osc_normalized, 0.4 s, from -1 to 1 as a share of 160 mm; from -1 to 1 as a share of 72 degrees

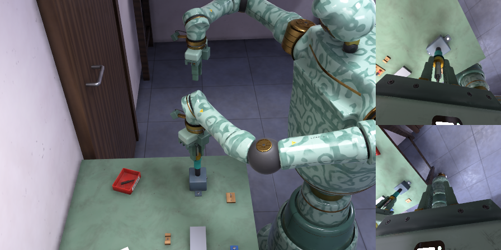R 365 -385 1079, 0 -1 -100, -58 -81 1, 26. L 450 -125 949, 1 0 -100, -93 -37 -1, 23. Base. Camera 714 791 1932, -19 -72 -67, -96 28 -4

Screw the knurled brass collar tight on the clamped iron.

[0.000, 0.000, 0.000, 0.000, 0.000, 0.000, 0.53, -0.003, 0.001, -0.001, 0.000, -0.005, -0.611, 1.00, 0.000, 0.000, 0.000]
